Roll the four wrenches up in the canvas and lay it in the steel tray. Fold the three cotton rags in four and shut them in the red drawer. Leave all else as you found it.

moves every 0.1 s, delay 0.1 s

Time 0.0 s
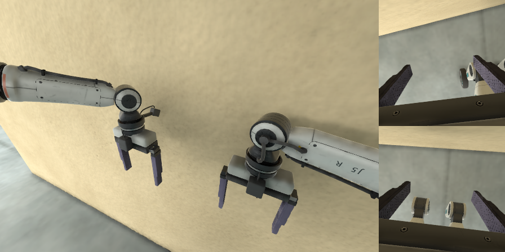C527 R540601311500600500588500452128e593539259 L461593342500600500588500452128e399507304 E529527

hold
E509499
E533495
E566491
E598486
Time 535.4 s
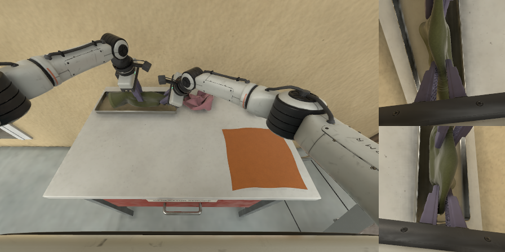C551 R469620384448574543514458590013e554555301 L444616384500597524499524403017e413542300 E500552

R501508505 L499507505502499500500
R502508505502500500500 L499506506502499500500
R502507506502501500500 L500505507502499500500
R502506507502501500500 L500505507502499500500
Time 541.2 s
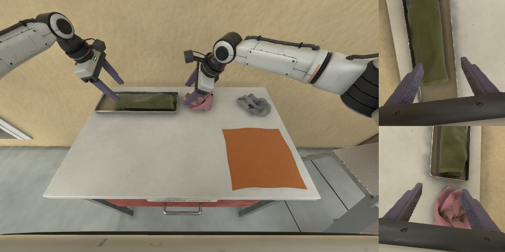C551 R498600371459585533508467594080e584538301 L426599377521596520501520402081e394538290 E500552

R500500500
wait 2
R506499498499500499500 L506499498
R512498497499500497504 L514498495500500501504
R519497496498500496500 L522497493
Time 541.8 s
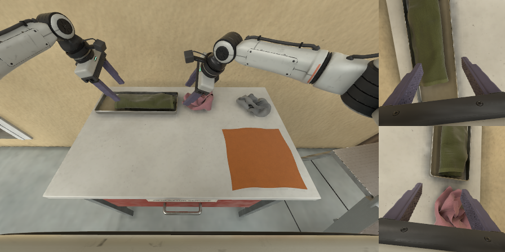C551 R500599371460586533508468594080e585537300 L428599376521596520501520402081e394538290 E500552

R523497494497500495508 L528497491499500501507e502495501
R526497493496500495500 L531497490
R529497493495500494504 L534496489499500500508
R530496494495500494500 L535496488499500500500
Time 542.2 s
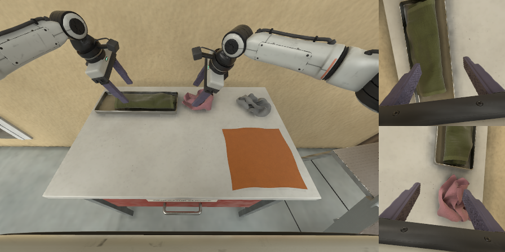C551 R510598368466590529506472596092e590534298 L440598372519596520501520402092e396536291 E500552

R529495493496500493503e510488495 L534496489499500501504
R529496493496500493500 L534496489
R529496493496500494503 L534496488499501501503
R528497493496501494500 L532496489
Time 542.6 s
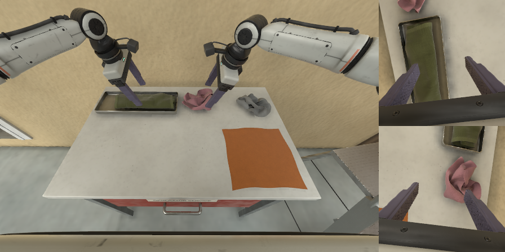C551 R522596365474594524504476597095e593531297 L454596368518596519501519402095e399535293 E500552

R525496494496500495500 L530496491499500500500
R520497495497500496500 L524497492499500500500e510495507
R515498497498500497500 L517499494
R507499498499500498500 L509499497
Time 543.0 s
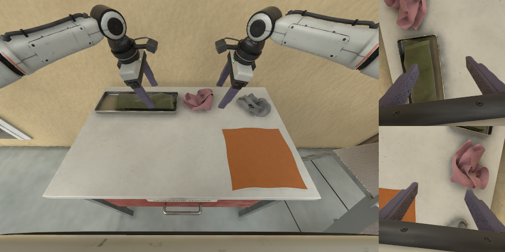C551 R533595362482597518503482598098e597529295 L467595363517597517501518402098e405534297 E500552

hold
hold
R500501500
B500500499
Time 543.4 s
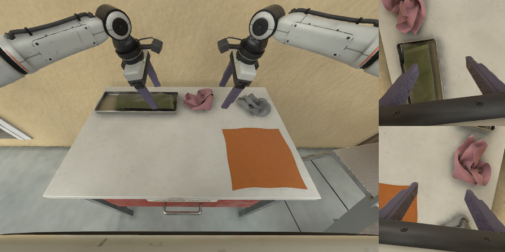C551 R534594362483597518502482598098e597529295 L469594363518597517501517402098e405534297 E500552

B496500492
B489500480
R501499499 L501499499 B481501465
R502498498 B474501452
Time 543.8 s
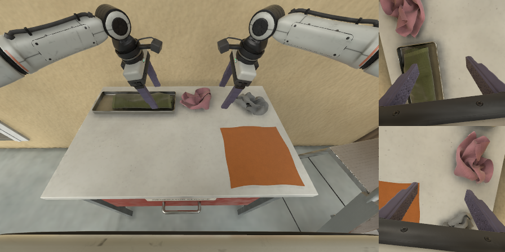C552 R535595362483597518502483598098e597529294 L469595363518597517501517401098e405534296 E500552

L502499499 B469501441
R501500499 B465502434
R501500500 L501500500 B462503430
L500500500 B461503428
